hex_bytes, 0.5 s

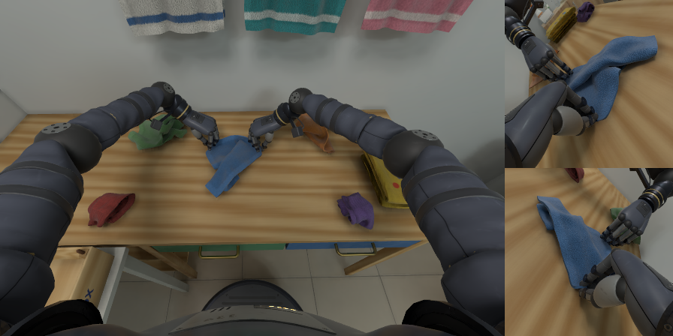R 24 560 492, -7 100 0, -100 -7 -1, 0, tips 15 36 125, 22 49 125, 4 51 126, -13 47 121, -28 49 109. L -156 561 501, 7 100 -1, -97 7 21, 0, tips 13 -47 123, 21 -49 125, 4 -48 125, -12 -47 122, -27 -49 109. Base. Head 0 54. Camera 1357, 0 81 58, 100 0 0

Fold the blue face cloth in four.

8027FF7AD7F8813803FF18088127F77FC7F37F980080080080080080080080080080C8047A3800800800FFF7FF7F17FA800800800800800800800800800800800800800800800800800
